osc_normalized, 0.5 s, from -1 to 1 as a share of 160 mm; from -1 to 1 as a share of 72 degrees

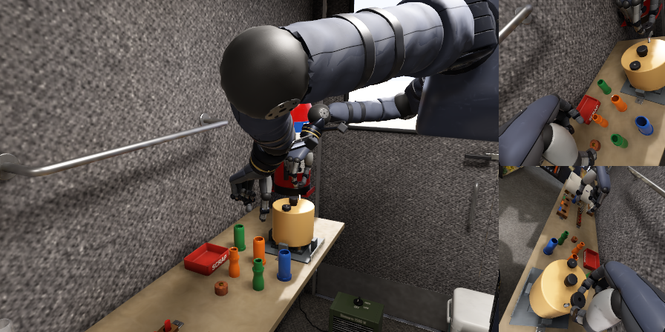R 470 -84 954, 0 0 -100, 21 98 0, 11, tips 15 29 124, 16 65 125, 6 45 62, -10 43 56, -22 42 51. L 423 222 978, 0 0 -100, -92 39 0, 29, tips 15 -17 124, 15 -77 125, 6 -44 74, -10 -40 66, -21 -39 60. Base. Camera -20 852 1305, 57 -78 -27, -81 -58 -2

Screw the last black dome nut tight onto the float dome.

[-0.003, -0.005, -0.047, 0.000, 0.000, 0.000, 1.00, 0.000, 0.000, 0.000, 0.000, 0.000, 0.000, 0.000, 0.000, 0.000, 0.000, 0.000, 0.000, 0.000, 0.000, 0.000, 0.000, 0.000, 0.000, 0.000, 0.000, 0.000, 0.40, 0.000, 0.000, 0.000, 0.000, 0.000, 0.000, 0.000, 0.000, 0.000, 0.000, 0.000, 0.000, 0.000, 0.000, 0.000, 0.000, 0.000, 0.000]
